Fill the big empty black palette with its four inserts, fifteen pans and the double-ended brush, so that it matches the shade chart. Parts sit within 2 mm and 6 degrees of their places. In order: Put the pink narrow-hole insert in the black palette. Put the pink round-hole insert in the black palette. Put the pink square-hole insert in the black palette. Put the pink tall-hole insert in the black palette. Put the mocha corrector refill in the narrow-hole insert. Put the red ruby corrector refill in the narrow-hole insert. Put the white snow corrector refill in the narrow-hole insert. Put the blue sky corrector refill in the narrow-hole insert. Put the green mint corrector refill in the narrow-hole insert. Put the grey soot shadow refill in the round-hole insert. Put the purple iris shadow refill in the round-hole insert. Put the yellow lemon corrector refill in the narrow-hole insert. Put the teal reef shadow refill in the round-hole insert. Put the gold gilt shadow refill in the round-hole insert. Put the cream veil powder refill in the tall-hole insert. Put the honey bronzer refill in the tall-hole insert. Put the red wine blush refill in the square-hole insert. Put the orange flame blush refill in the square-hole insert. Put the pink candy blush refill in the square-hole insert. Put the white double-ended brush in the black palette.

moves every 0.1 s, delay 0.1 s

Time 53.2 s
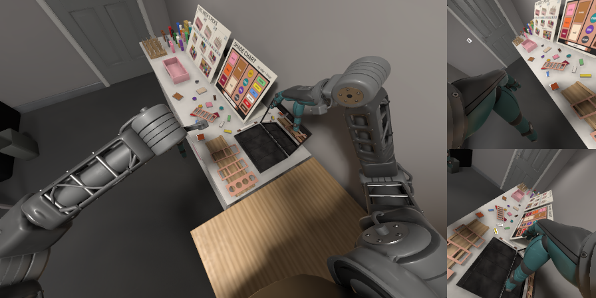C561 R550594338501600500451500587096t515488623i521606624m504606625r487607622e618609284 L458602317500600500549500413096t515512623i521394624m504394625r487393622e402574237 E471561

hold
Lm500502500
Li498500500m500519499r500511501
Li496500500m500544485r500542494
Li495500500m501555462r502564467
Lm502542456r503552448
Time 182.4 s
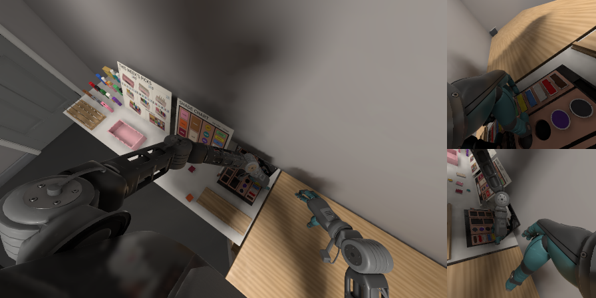C569 R582657248500600500482500598096t515488623i521606624m504606625r487607622e575625137 L552722283500600500417500556029t516484607i516423608m506456574r490459566e459625297 E535569

Lt500495500i500501500
Li500498500
Lt500501500i500501500
Lt500500499i500504499m500500499
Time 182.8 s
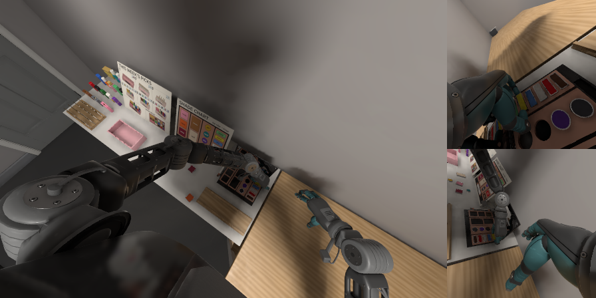C569 R582657248500600500482500598096t515488623i521606624m504606625r487607622e575625137 L552722283500600500417500556024t516479607i516425607m506456574r490459566e459625297 E535569

Lt500499499i500505499m500500497r500500497
hold
L499500500t501497500i501504500m500500497r500500497
Lt501496499i501505499m500500497r500500497
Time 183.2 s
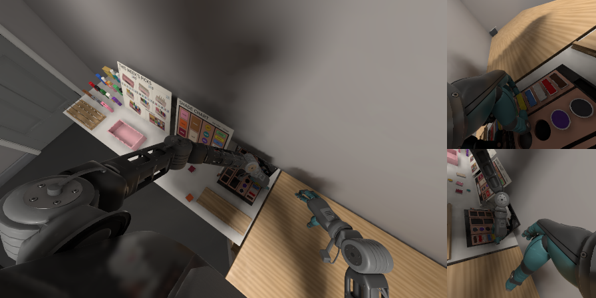C569 R582657248500600500482500598096t515488623i521606624m504606625r487607622e575625137 L552722283500600500417500556023t516480606i517427607m506456571r490459563e459625297 E535569

L498500501t501495499i501506499m500500497
Lt501494498i501507498m500500497r500500497
Lm500500497r500499497
L500502500t500495499i501506499
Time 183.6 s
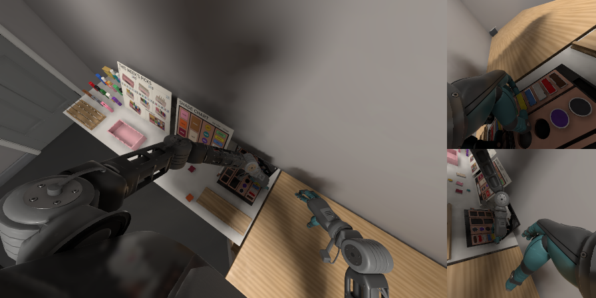C569 R582657248500600500482500598096t515488623i521606624m504606625r487607622e575625137 L552722283500600500417500556023t517479606i517427607m506456567r490459559e458625297 E535569

Lt500498500i500503500m500500501r500500501
Lt500501500i500499500
Lt498503500i500497500
Lt499504500i500496500
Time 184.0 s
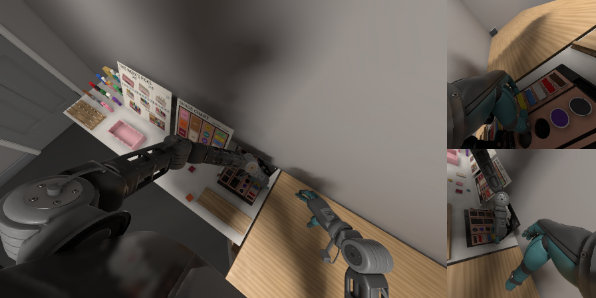C569 R582657248500600500483500598096t515488623i521606624m504606625r487607622e575625137 L552722283500600500417500556024t517480606i517427607m506456568r490459560e459625297 E535569

hold
L499501500
L499497500i499499500
L499491500
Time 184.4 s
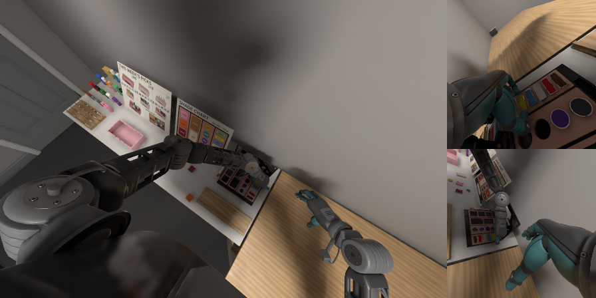C569 R582657248500600500483500598096t515488623i521606624m504606625r487607622e575625137 L552722283500600500417500556027t516482606i517424607m506456568r490459560e458625297 E535569

L500490499m500500501r500500501
Lm500500504r500501503
Lm500500505r500501504
Lr500500504
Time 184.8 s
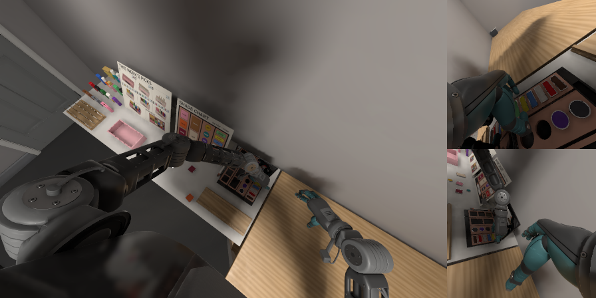C569 R582657248500600500482500598096t515488623i521606624m504606625r487607622e575625137 L552720283500600500417500556029t516483607i516423607m506456571r490460563e457624299 E535569

Lm500500503r500500503
L495499502t501495500i501504501
L483495507r500500501
L466492514i501505501e467492520
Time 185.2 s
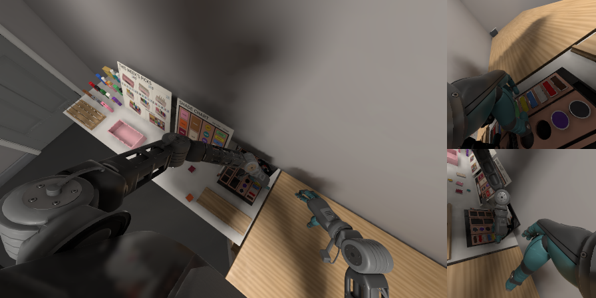C569 R582657248500600500482500598096t515488623i521606624m504606625r487607622e575625137 L551719283500600500417500556026t516481607i517425608m506456574r490460566e455624300 E535569

L449491521t500497500i500503500e452489525
L439492525t500502500e443487523
L434493526t500499499i500503498m500500498r500500499
L435494526t500501500i500501500m500501500r500500501
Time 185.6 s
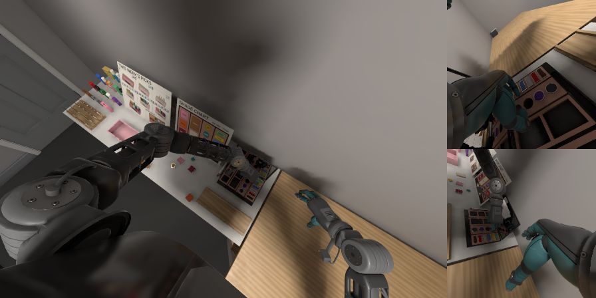C569 R582657248500600500482500598096t515488623i521606624m504606625r487607622e575625137 L527715293500600501417500556021t517479606i517430607m506456574r490460566e433619309 E535569

L435496526t500498499i500503499m500500499r500500499
L435498526t500499500i500499501m500500501r500500501
L435499526e452482500
L435501526e456481498
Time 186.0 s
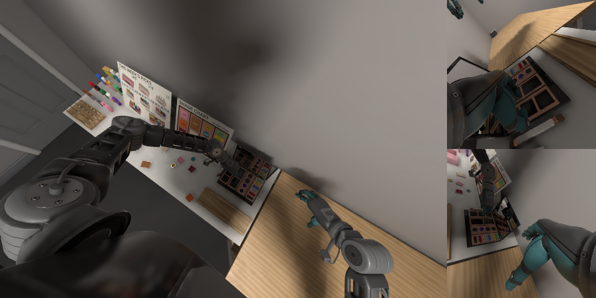C569 R582657248500600500482500598096t515488623i521606624m504606625r487607622e575625137 L504714302500600501417500556019t517477606i517431607m506456574r490460566e411612311 E535569

L435503526
L435505525
L436507526
L439509525
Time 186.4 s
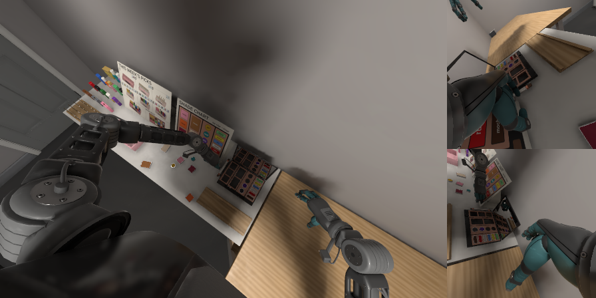C569 R582657248500600500482500598096t515488623i521606624m504606625r487607622e575625137 L478715312500600500417500556019t517477606i517430608m506456574r490460566e396606307 E535569

L445512522
L457512518e490497495
L470512512
L483509508
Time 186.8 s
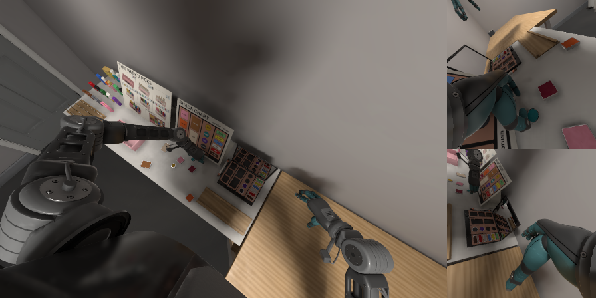C569 R582657248500600500483500598096t515488623i521606624m504606625r487607622e575625137 L457719321500600500417500556019t517477606i517430608m506456574r490460566e390605305 E535569

L492505503
hold
hold
hold
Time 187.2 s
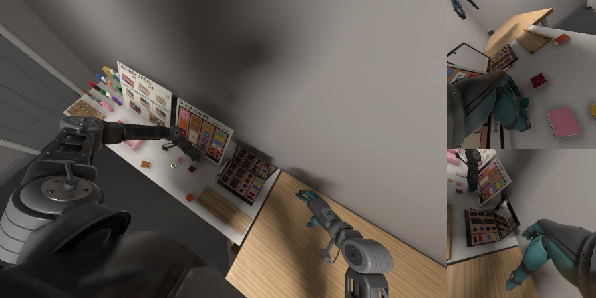C569 R582657248500600500482500598096t515488623i521606624m504606625r487607622e575625137 L455721322500600500417500556019t517477606i517430608m506456574r490460566e390605304 E535569

L500505499
L499509499
L499509499499500500500
L500506500t501495500i501505500
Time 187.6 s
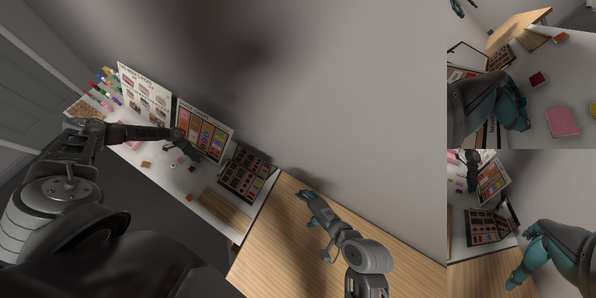C569 R582657248500600500483500598096t515488623i521606624m504606625r487607622e575625137 L454724322500600500417500556019t517477606i517430608m506456574r490460566e391607304 E535569

hold
Li500505500
Lt500498500i500505500
Lt500501500i500502499r500500499
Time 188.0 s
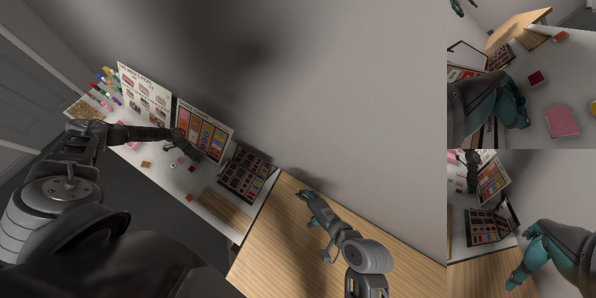C569 R582657248500600500482500598096t515488623i521606624m504606625r487607622e575625137 L454724322500600500417500556013t517473607i517435608m506456574r490460566e392608304 E535569

Lt500498499i501504498m500500498r500500497
L499499500t500495498i501505497m500500497
L500494500m500500497r500500497
L502489499t500494498i501507498m500500497r500500497
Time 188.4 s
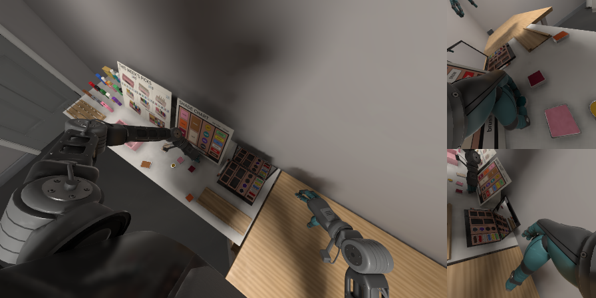C569 R582657248500600500482500598096t515488623i521606624m504606625r487607622e575625137 L454723322500600500417500556012t517473606i518435607m506456571r490460563e391607304 E535569

L512487496501500499500m500500497
L525489490m500500497r500500497
L542490482502500499500m500500497r500499497
L553490478503500499500e516503509
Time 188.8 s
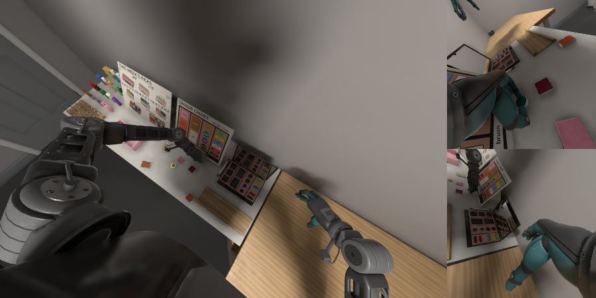C569 R582657248500600500483500598096t515488623i521606624m504606625r487607622e575625137 L463719318501600501417500556011t517472606i518435608m507456568r490459560e392606305 E535569

L559491476503500498500m500500497r500499497e521505511
L560493476503500498500e526509510
L560496474503500498500m500500497r500499498e530512509
L560497474503500498500
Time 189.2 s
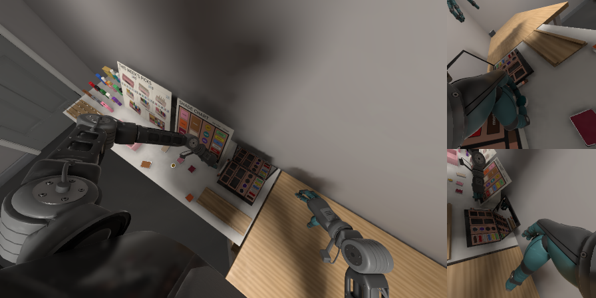C569 R582657248500600500482500598096t515488623i521606624m504606625r487607622e575625137 L490716307504600506417499556011t517472606i518435608m507456564r490458557e402609309 E535569

L560498476503500498500
L560499475503500498500m500499499r500499499
L560500475503500498500
L559501476503500498500
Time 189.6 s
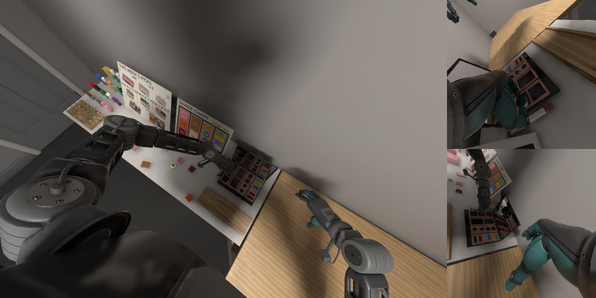C569 R582657248500600500482500598096t515488623i521606624m504606625r487607622e575625137 L514716298506599510417499556012t517472606i518435608m507455563r490457556e418615310 E535569

L554503478503500498500
L548505480503500498500
L539505483503500498500
L532505487e528509492
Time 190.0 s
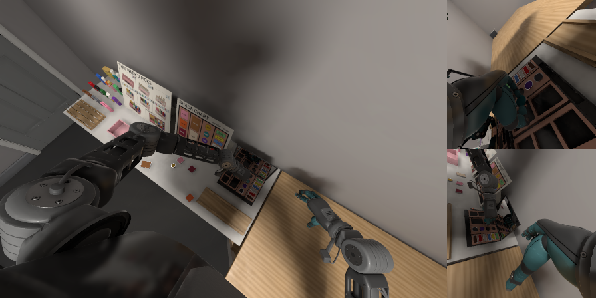C569 R582657248500600500483500598096t515488623i521606624m504606625r487607622e575625137 L531717291508599513417499556012t517472606i518435608m507455563r490457555e433622306 E535569

L521505492e521505494
L514504495501500499500e514503495
hold
hold
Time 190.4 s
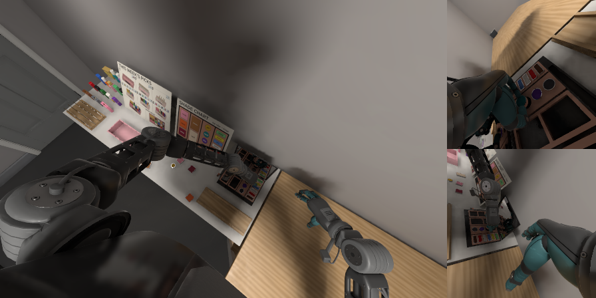C569 R582657248500600500483500598096t515488623i521606624m504606625r487607622e575625137 L538719288509598515417499556012t517472606i518435608m507455563r490457555e439624304 E535569

L500500500
hold
hold
L501503500499500501500
L501506501498500502500
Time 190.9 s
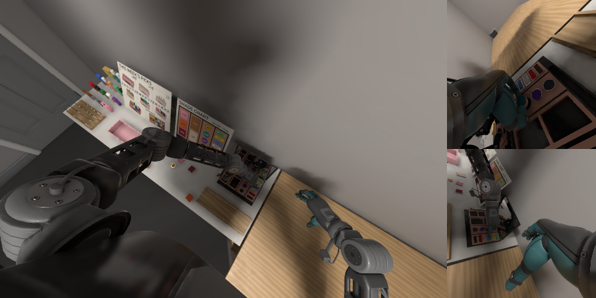C569 R582657248500600500483500598096t515488623i521606624m504606625r487607622e575625137 L538720288509599514417499556012t517472606i518435608m507455563r490457555e439624304 E535569

L501507501
L499505500
L498504498
L498502497499500501500
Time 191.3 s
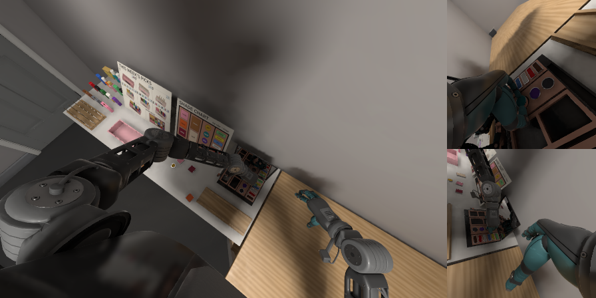C569 R582657248500600500482500598096t515488623i521606624m504606625r487607622e575625137 L538722288508599513417499556012t517472606i518435608m507455563r490457555e441625303 E535569

L499502498496500503500
L500503500493500505500t500496498i501506498
L500503500494500504500t500499499i500502499
Lt500501500i500499500
